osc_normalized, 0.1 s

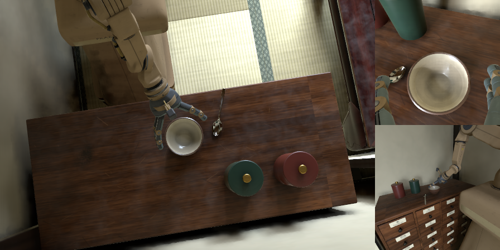R 467 169 88, 73 31 -61, 38 -92 -1, 106, tips 0 -68 120, 10 67 121, -10 67 121. Camera 568 162 1118, -11 3 -99, 16 99 1

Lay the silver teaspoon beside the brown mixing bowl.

[-0.001, 0.001, 0.007, 0.000, 0.000, 0.000, -1.00, 0.000, 0.000, 0.000, 0.000, 0.000, 0.000, 0.000, 0.000, 0.000]
